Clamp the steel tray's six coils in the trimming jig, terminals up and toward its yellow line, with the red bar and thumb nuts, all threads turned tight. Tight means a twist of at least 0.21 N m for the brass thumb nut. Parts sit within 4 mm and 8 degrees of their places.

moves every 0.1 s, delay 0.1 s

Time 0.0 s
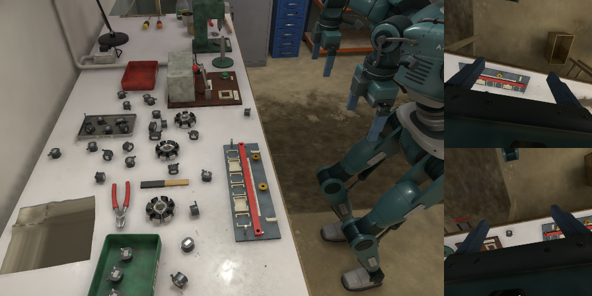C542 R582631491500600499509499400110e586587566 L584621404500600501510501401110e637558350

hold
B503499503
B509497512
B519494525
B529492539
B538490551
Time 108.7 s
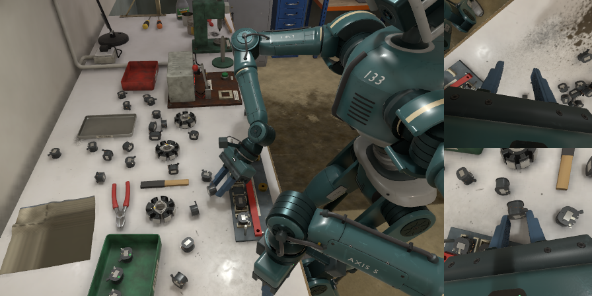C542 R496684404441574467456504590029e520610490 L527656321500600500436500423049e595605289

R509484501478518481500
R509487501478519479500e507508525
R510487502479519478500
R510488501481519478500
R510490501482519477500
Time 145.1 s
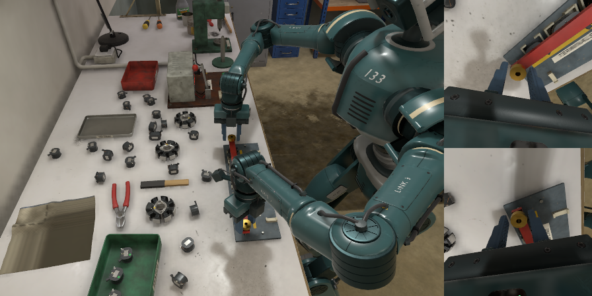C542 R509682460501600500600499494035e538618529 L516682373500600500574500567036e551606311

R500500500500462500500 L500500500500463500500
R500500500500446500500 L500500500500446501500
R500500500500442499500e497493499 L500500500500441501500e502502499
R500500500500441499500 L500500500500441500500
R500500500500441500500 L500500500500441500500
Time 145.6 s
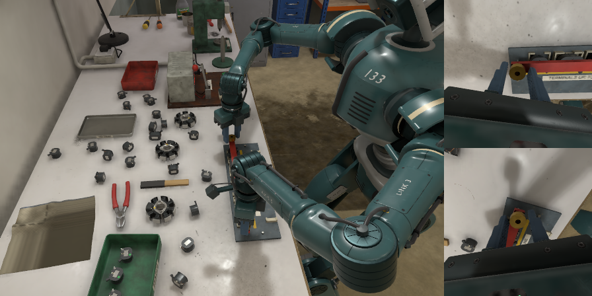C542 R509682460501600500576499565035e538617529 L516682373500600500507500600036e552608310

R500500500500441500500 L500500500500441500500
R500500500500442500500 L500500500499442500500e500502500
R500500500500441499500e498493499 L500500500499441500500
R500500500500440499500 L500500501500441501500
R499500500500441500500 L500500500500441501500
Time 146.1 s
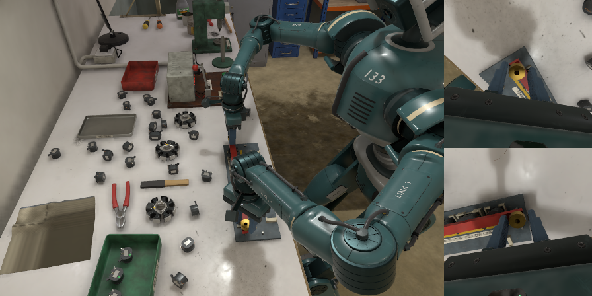C542 R509682460500600500480500598035e537614529 L516682373501600500416500555036e552609310

R500501500500441500500 L500500500500441501500
R500500500500441500500 L500500500500441500500e500503501
R500499500500441499500 L500500500500441500500
R500500500500442499500e498492499 L500500500500441500500
R500500500500441499500 L500500500500440500500
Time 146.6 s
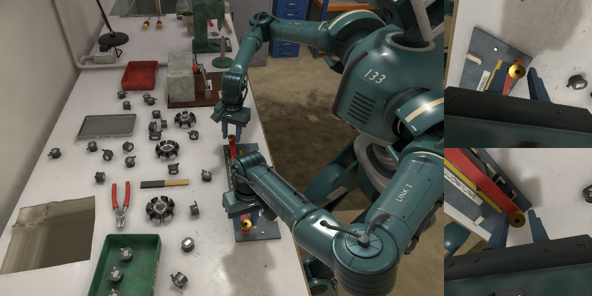C542 R509682460500600500405500531035e537612529 L516682373500600501411500454036e553612310

R500500500500441500500 L500500500500441501500e500503501
R500500499500441500500 L500500500499442501500
R500500500500441500500 L500500500500441501500
R500500500500441499500 L500500500500441500500
R500500500500441499500 L500500500500441500500e500504501
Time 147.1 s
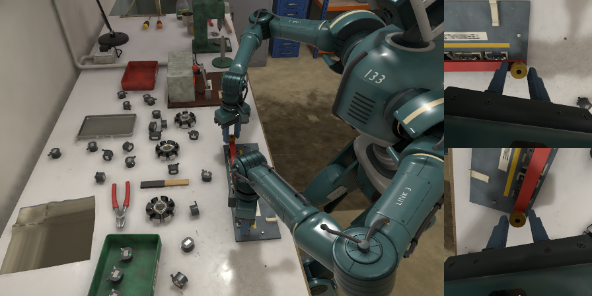C542 R509683460499600499427499432035e536609529 L516682373499600500497500400036e554614310

R500500500500441499500 L500500500500441500500
R500500500500441500500 L500501500500441501500
R500500500500441500500e498494498 L500501500500441501500e501504500
R500500500500441500500 L500500500500441501500
R500500500500441499500 L500500500500441500500
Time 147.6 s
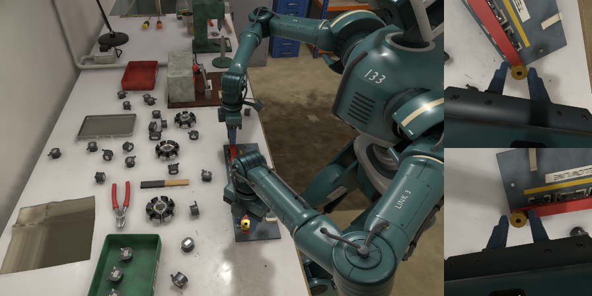C542 R509682460500600499523499403035e536608528 L516682373499600500586500448036e554617310

R500500500500447499500 L501500500500447500500
R499499500500456500487 L500500500500456500487e500503501
R500500500500471500500 L500500500500472500500
L500500500500487500500
R499500500501497500500
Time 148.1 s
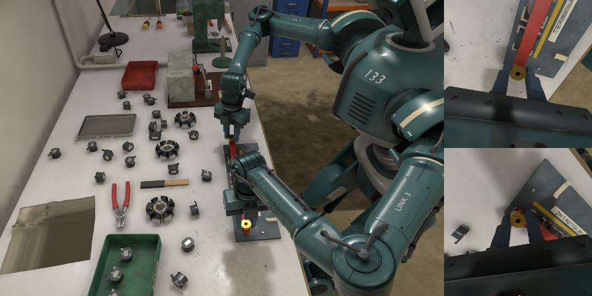C542 R509682460501600499584499445026e535606528 L516682373501600500598499521027e555619310

hold
R499500500500515501495 L499499500500515501494
R499500500500538501500e501499502 L499500500500538500500
R499501501500554501500 L499500500500554500500
R499501501500558500500 L498500500500559500500e498492500
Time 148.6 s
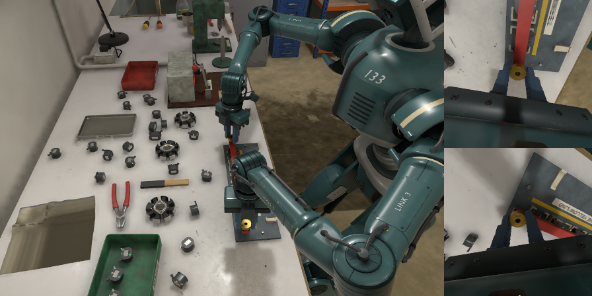C542 R509682460500600500561499421026e535606528 L516682373500600499599500488027e555619310

R499501501500559501500 L498500500500559500500
R499501500500559501500 L498500500500559500500
R499501500500559501500 L498500501500560500500
R499500500500559500500 L498499501500560499500e498494500
R499500500500560501500 L498499501501560499500
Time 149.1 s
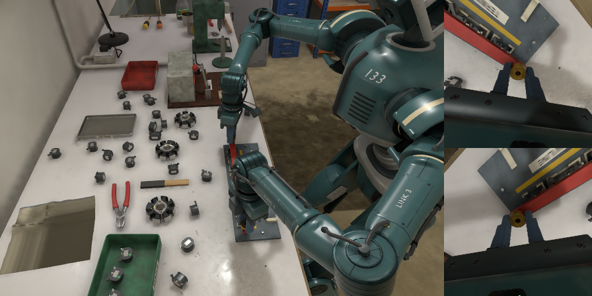C542 R509682460500600500451500413026e536609528 L516682373500600499528500404026e554615309

R499500500500559501500e500501500 L498499501501559499500
R499500500500559501500 L498500501500560500500
R499501500500559501500 L498500501500560500500e497491501
R499501500500559501500 L498500501501560500500
R499501500500559501500 L498500501501560500500
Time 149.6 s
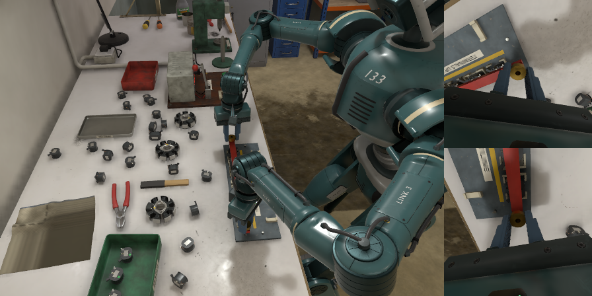C542 R509683460500600500401500489026e536610528 L516682373500600500438500421026e554613310

R499501500500560501500 L498500501501560500500
R499501500500559501500e501503501 L498499501500559500500
R498501500500559501500 L498499501500559500500
R498501500500559502500 L498499501501560500500e498492501
R498500500500559502500 L499499501501559499500
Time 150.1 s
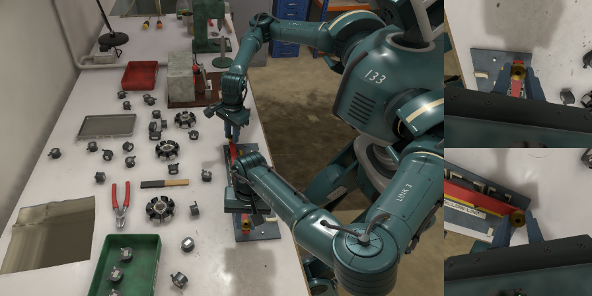C542 R509683460501600500442500581026e537613529 L516682373500600500401500515026e553611310

R498500500500559501500 L499499501500560499500
R498500501500559501500 L499499501500559500500
R498500501501559501500e500502500 L499499501500560500500
R498500501501559501500 L499499501500560499500
R498500501501559501500 L499499501500559499500e498494501
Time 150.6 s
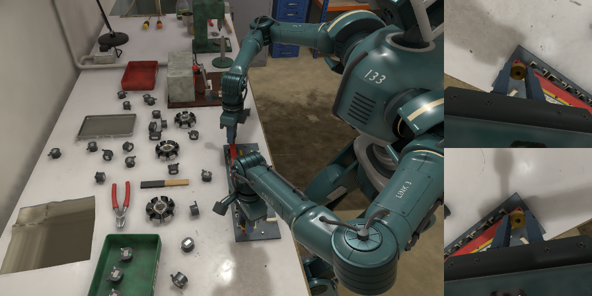C542 R509683460501600500542500591026e537615529 L516682373500600500466500594026e552609310

R498500501500559501500 L499499501501559499500
R498500501500560501500 L499499501501559500500
R498500501501553501500 L499499501501553500500e498495502
R499500501501544501500 L499499501500544500500
R499500501500529501500 L499499501500528500500
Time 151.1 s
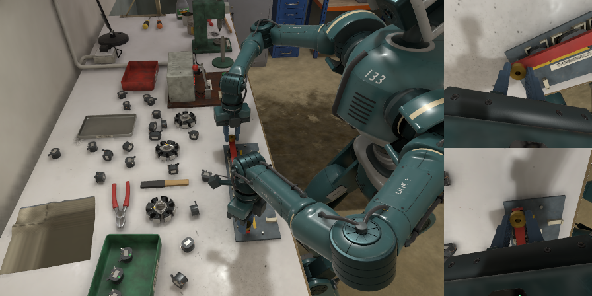C542 R509683460501600500599499513026e538618529 L516682373501600500560500580026e552607311

L499499501500513500500
Re500496501
R499500501500500500500
hold
R499500501500500500510 L499499501501500500510
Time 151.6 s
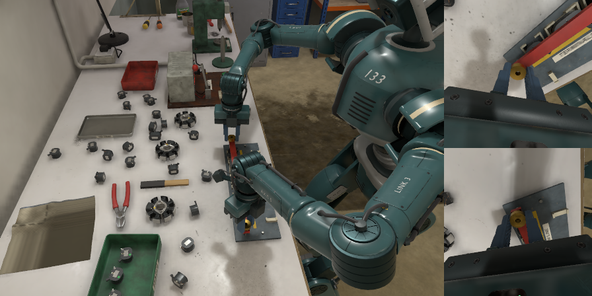C542 R509683460501600500600499495026e538618529 L516682373500600499574500567026e551606311

hold
L500500500500499500500
hold
hold
R500500500500485500500 L500501500500485500500
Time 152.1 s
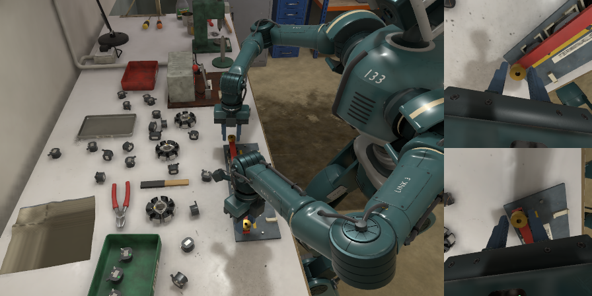C542 R509683460501600500600499495036e538618529 L516682373500600500574500568036e551606311

R500500500500462500500 L500500500500463500500
R500500500500447500500 L500500499500447500500
R500500500500442500500 L500500500500442501500e501501499
R500500500500441499500 L500501500500441501500
R500500500500441499500e497493498 L500500501500441500500
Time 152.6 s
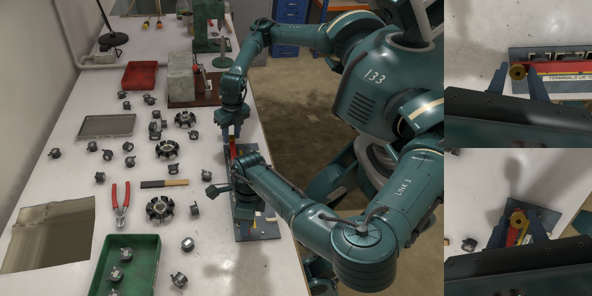C542 R509683460500600500576500565036e538617529 L516682373500600500507500600036e552608310

R500500500500441500500 L500500500500441500500
R500500500500441500500 L500500500499441500500
R500500500500441500500 L500500500499441500500e501503499
R500500500500441500500 L500500500500441501500
R500500500500441499500 L499499500500441501500
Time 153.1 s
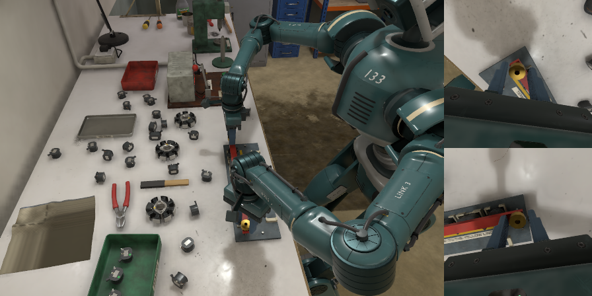C542 R509683460500600500480500598036e537614529 L516682373501600500416500555036e552610310

R500500500500441499500e498494499 L500500500500441500500e501504500
R500500500500441500500 L500500500500441500500
R500500500500442500500 L500500500500442501500
R500500500500441500500 L501500500500441501500e501503500
R499500500500441499500 L500500500500441500500
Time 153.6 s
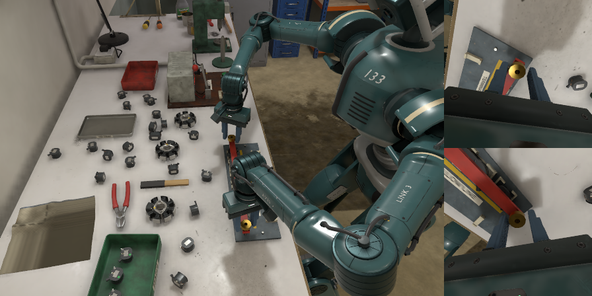C542 R509683460499600500405499531036e537612529 L516682373499600501411500454036e553612310

R500500500500441499500 L500500500500441500500
R500500500500441499500e498495498 L500501500500441500500
R500500499500441500500 L500500500500441501500e500503501
R500500500500441500500 L500500500500441501500
R500500500500441500500 L500500500500441500500
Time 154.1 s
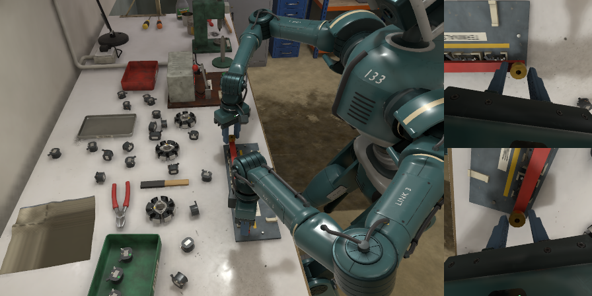C542 R509683460499600500426499432036e536609528 L516682373499600500497500400036e554614309

R500500500500441499500 L500500500500441500500
R500500500500441499500 L500500500500441500500e500504501
R500500500500441499500e498495498 L500500500500441501500
R500500500500441500500 L500500500500441501500
R500500500500441500500 L500500500500441500500
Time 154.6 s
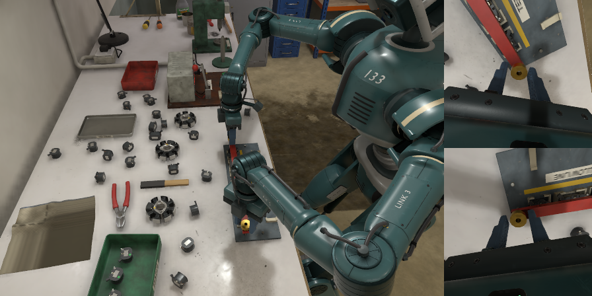C542 R509683460500600499523499403036e536608528 L516682373499600500586500448036e554617310

R500500500500447500500 L501500500500447500500e500504502
R500500500500456500487 L500500500500456500487
R500499500500471500500 L500500500500471500500
R500500500501487500500 L500501500500487500500
L499500500
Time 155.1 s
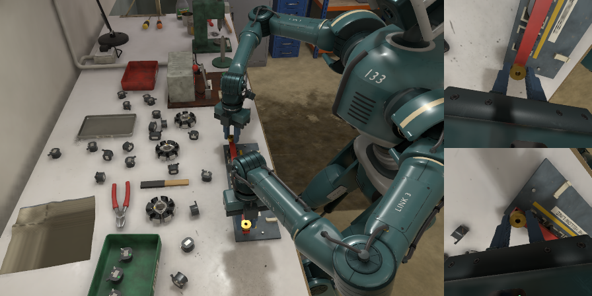C542 R509683460500600499584499445027e535606528 L516682373501600500598499521027e555619310

hold
R499500501500515500494 L499500500500515500494
R499500501500538500500e501499502 L499500500500538500500
R499500501500554501500 L499500500500554500500e498493500
R499500500500560501500 L499500500500559500500
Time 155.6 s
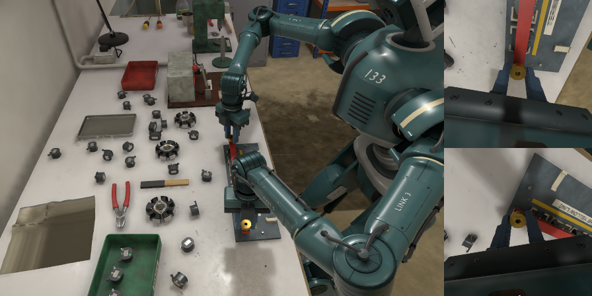C542 R509683460501600500561499421026e535607528 L516682373500600500599500488027e555619310

R498500500500560501500 L498500500500559500500
R498500500500559501500 L498500500500560500500
R498500500500559501500 L498500500500560500500e498493500
R498500500500559501500 L498500500500559499500
R498500500500560501500e501503501 L498500501500560499500
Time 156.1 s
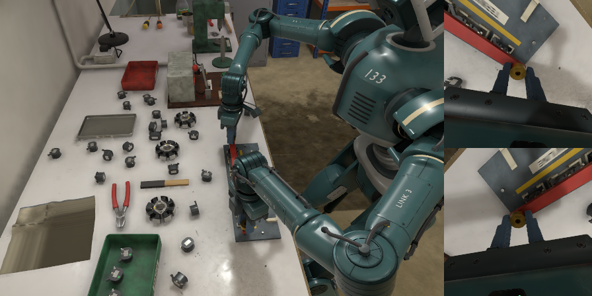C542 R509683460500600499461500408026e536609528 L516682373499600499539500408027e554616310

R498500500500559501500 L499500501500560499500
R498500501500559501500 L499500501500560500500
R498500501500560501500e500502500 L499500501500560499500e499493499
R498500501501560501500 L499500501500560499500
R498500501501560501500 L499500500500559499500
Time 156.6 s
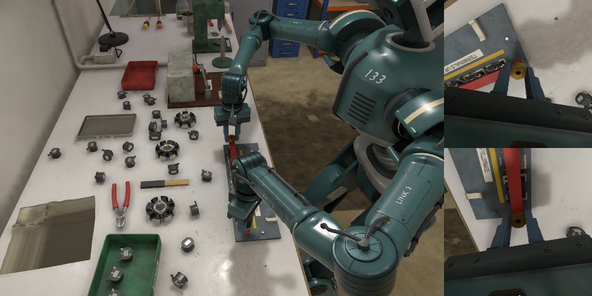C542 R509683460500600499400500499026e536611528 L516682373500600500430500429026e553613310

R498500501501559501500 L499500500501559500500e500494499
R498500501501560502500 L499500500501559500500
R498500501501559502500 L499500500500559500500
R499500501500559501500 L499500500500559500500
R499500501500560501500e501502500 L499500500500560499500e498494500
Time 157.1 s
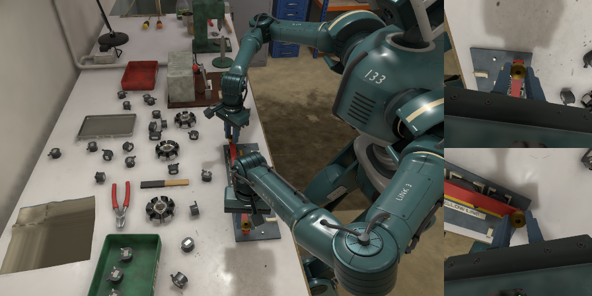C542 R509683460500600500441500581026e537613528 L516682373500600501401500515026e553611310

R499500501500560501500 L498500500500559499500
R499500501501560501500 L498500500500559500500
R499500501501560501500 L498500500500560500500
R499500501500560501500 L498500500500560500500e498493501
R499500500500559501500 L498500500501559500500
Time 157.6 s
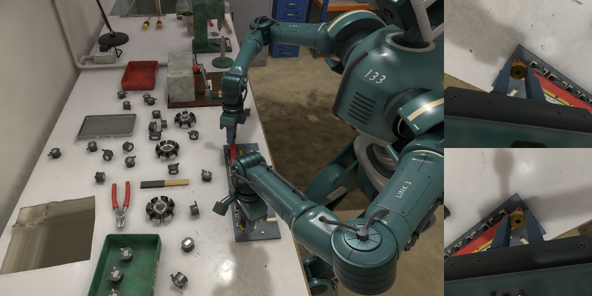C542 R509683460500600500543500591026e537615529 L517683373501600500466500594026e552609310

R499500500500559501500e500503499 L498500500501559500500
R499500500500559500500 L498500501501559500500
R499500500500553500500 L498500501500553500500
R499500500500544501500 L498500501500544500500
R499500500500529501500 L498500501501529500500
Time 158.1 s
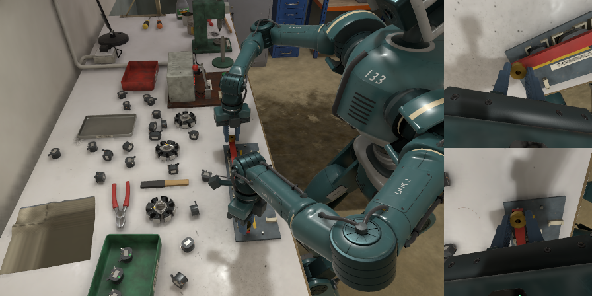C542 R509683460501600500599499513026e538618529 L517683373501600499560500580026e552607311

R499500500500513500500 L498500501501514500500
hold
hold
L500500500500500500500
hold
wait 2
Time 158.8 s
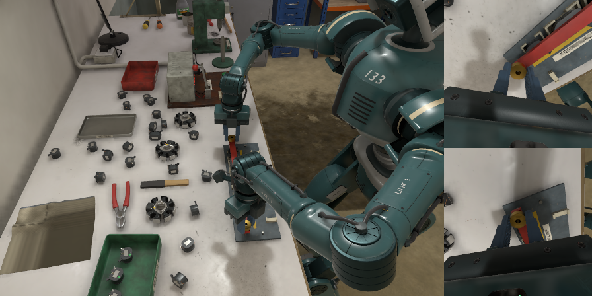C542 R509683460501600500600499495026e538619529 L517683373501600499574500567026e552607311

R499500500500500500510 L499500500500500500510
hold
L500500500
R500500500500499500500
R500500500500497500500 L500500500500497500500
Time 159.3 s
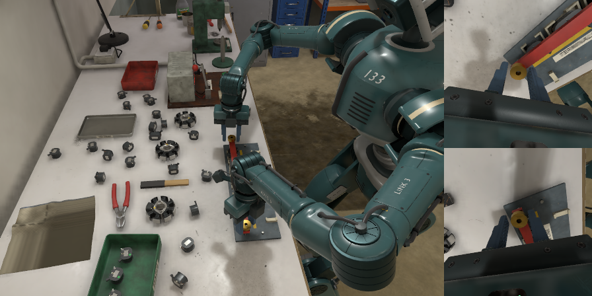C542 R509683460501600500600499494036e538619529 L516683373501600499575500567036e552607311

R500500500500479500500 L499500501500478501500
R500500500500457500500 L499500501500457501500
R500500500500445499500 L499500501500445501500
R500500500500443499500 L500500500500442500500e501502499
R500500500500442499500 L500500500500442500500
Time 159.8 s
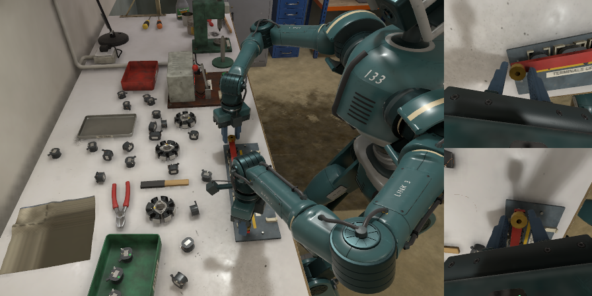C542 R509683460501600500585499552036e538618529 L516683373500600500523500597036e552609310

R500500500500442500500e498492500 L500500500500442501500
R500500500500442500500 L500500500500442501500
R500500500500442500500 L500500500500442500500
R501500500500442499500 L500500500500442500500e500503501
R500500500500442499500 L500500500499442500500
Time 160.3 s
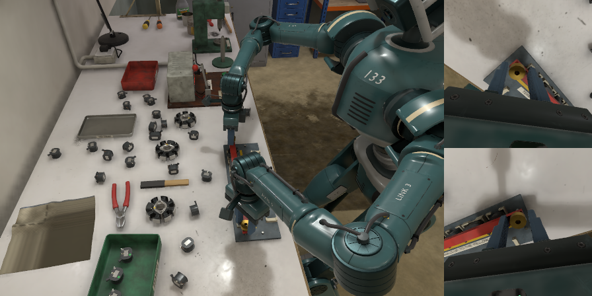C542 R509683460500600501487499599036e537615529 L516683373500600501420500561036e553611310

R499500500500443500500 L500500500499443501500
R500500500500442500500 L500500500500442501500e501504500
R500500500500442499500 L500500500500442501500
R500500500500442499500e498492499 L500500500500442500500
R500500500500442499500 L500500501500442500500
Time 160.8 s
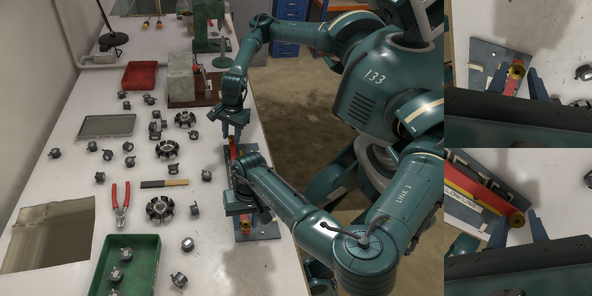C542 R509683460500600500413500549036e537613529 L516682373500600500404500473036e553612310

R500500500500442500500 L500500500500442501500e501504500
R500500500500442500500 L500500500500442501500
R500500500500443499500 L500500500500443500500
R500500500500443499500 L500500500500443500500e500504501
R500500500500442499500 L500500500500442501500
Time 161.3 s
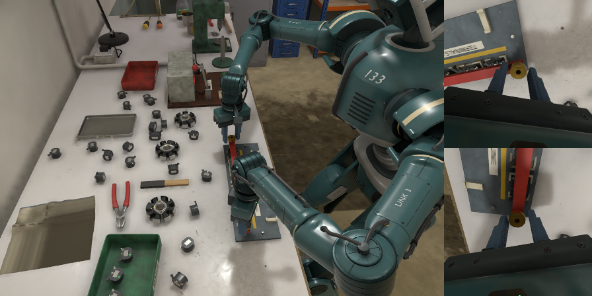C542 R509683460500600500413500450036e536610528 L516682373500600500475500403036e554615310

R500500500500442500500 L500500500500442501500
R500500499500442500500 L500501500500442500500e501504500
R500500500500442499500 L500500500500442500500
R500500500500443499500e498494498 L500500500500443500500
R500500500500450500500 L500500500500450501500
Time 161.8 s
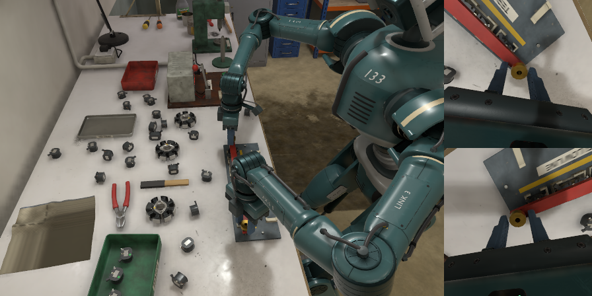C542 R509683460500600499499499400036e536609528 L516683373500600500571500429036e554617310

R500499499500461500500 L500500500500461501500
R501500500500477500500 L501500500500477500500
R500500500500491500500 L500500500500491500500
hold
R500500500500500500465 L500500500500500500464
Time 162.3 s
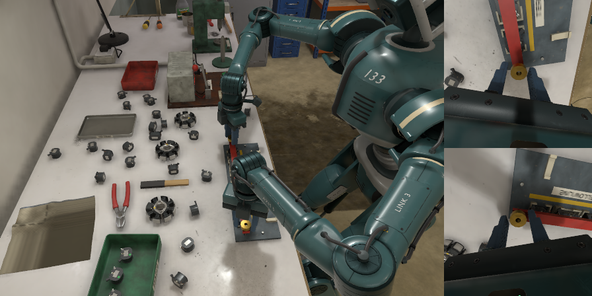C542 R509683460500600499546499411036e536607528 L516683373500600500595500470036e555620310

hold
hold
hold
R500500501501503500500 L498500500500503501500
R500500501500521500500 L498500500500521500500e498495500
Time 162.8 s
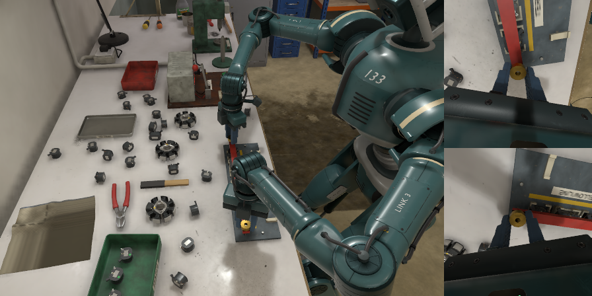C542 R509683460500600499545499411027e536607528 L516683373500600500595500470027e555620310

R500500501500542500500 L498500500500543500500
R500500501500554500500e501502501 L498500501500555500500
R500500500500557500500 L498500501500557500500
R500500500500558500500 L498500501500558500500
R500500500500558500500 L498500501500559500500e498493500
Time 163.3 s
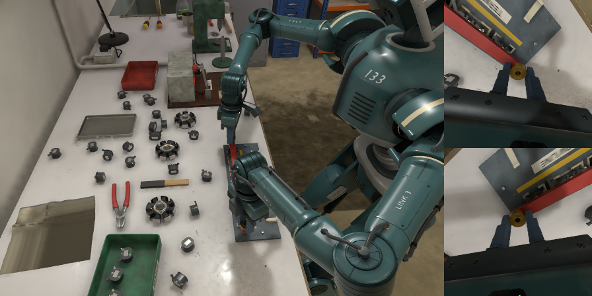C542 R509683460500600499467499406027e536609528 L516683373500600499545500411027e555617310

R500500500500558500500 L498500501501559499500
R499500499500557501500e500502500 L498500501501558499500
R499500499500549501500 L498500501501550500500
R499500499500540501500 L498500501501541501500
R499500499500530501500 L498500501501531500500
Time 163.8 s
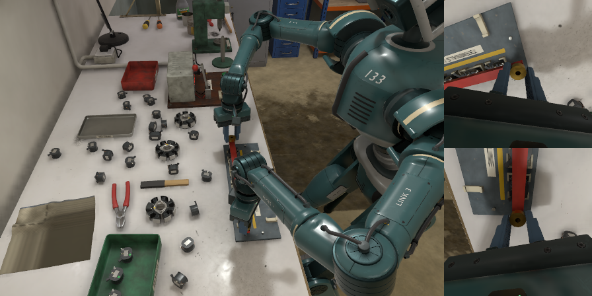C542 R509683460500600500404500473027e536611528 L516683373500600500452500412027e554615309

R499500499500523501500 L498500501500524500500
R498500499499520501500 L498500501500520500500
R498500499499518501500 L498500501501519501500e499494500
R498500499500518501500 L498500501501519501500
R498500499500519501500 L498500501501519500500
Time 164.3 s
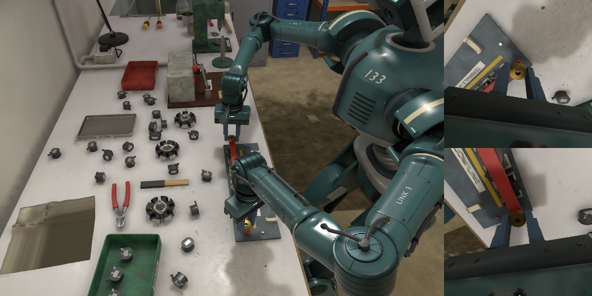C542 R509683460500600500401500512027e537612529 L516683373500600500422500438027e554614310

R498500499500519501500 L498500501500519500500
R498500499500518501500 L498500501500519500500
R498500499500518501500 L498500501500519500500
R498500499500518501500e499499499 L498500501501519500500
R498500499500519501500 L498500501501520500500
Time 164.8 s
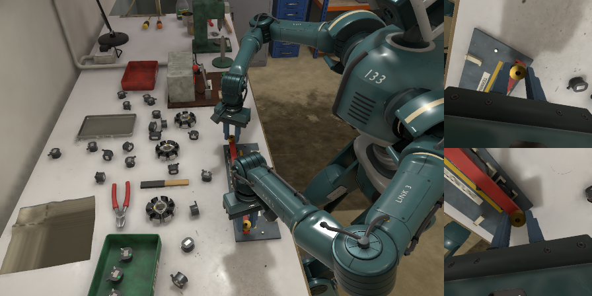C542 R509683460501600500410500544027e537613529 L516683373500600500406500466027e553613310

R497500499500519501500 L498500501501520500500
R497500499500519502500 L498500501500519500500
R497500499500519502500 L498500501500519500500
R497500499500519501500 L498500501501520500500
R497500500500518501500 L498500501501519500500
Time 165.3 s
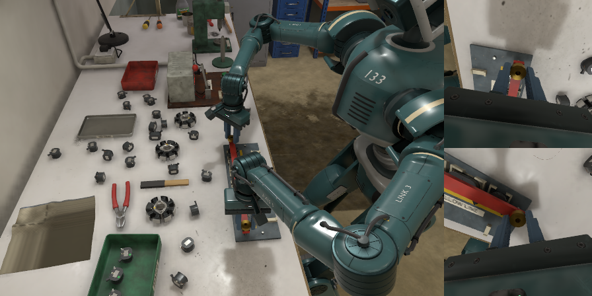C542 R509683460500600501430500571027e537613529 L516683373500600500400500499027e553612310

R498500500500514501500 L499500501501515500500
R498500501500510501500 L498500501500511500500
R499500501500508500500 L498500500500509500500
R499500501500507500500 L498500500500508501500
R499500501500506500500 L498500500500507501500
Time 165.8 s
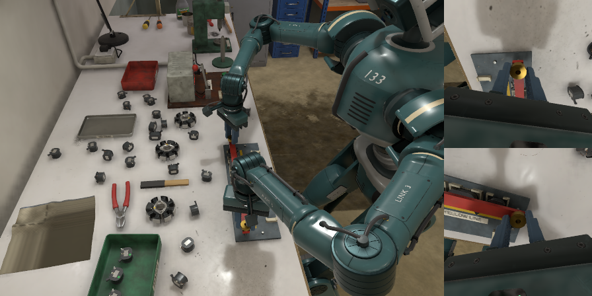C542 R509683460500600500446500584027e537614529 L516683373501600501402501520027e553612310

R499500501500506501500 L498500500500507501500
R499500501501506501500 L498500500500507500500
R499500501501506500500 L498500500500507500500e499496500
R499500501500506500500 L498500500500507500500
R499500501500507500500 L498500500500507501500
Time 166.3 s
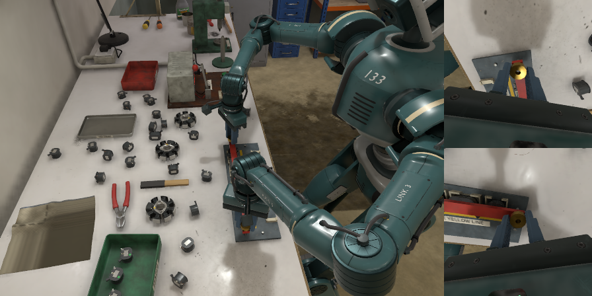C542 R509683460500600500456500590026e537615529 L516683373501600500405501532027e553611310

R499500501500506500500e499497499 L498500500500507501500
R499500501501507500500 L498500500500507500500
R499500501501511501500 L498500500500511500500
R499501501500515501500 L498500500500516500500
R499501501500517500500 L498500500500519501500
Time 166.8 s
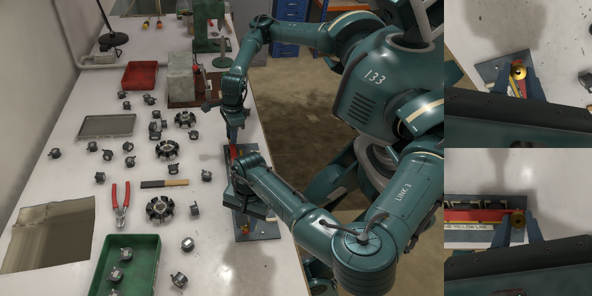C542 R509683460500600500472500596025e537614529 L516683373501600500412501548026e553611310

R499501501500518500500 L498500501500518500500
R499501501501515500500 L498500501500514500500
R499501501501511500500 L498500501501511500500
R500500500500500500500 L500500500500500500500
hold
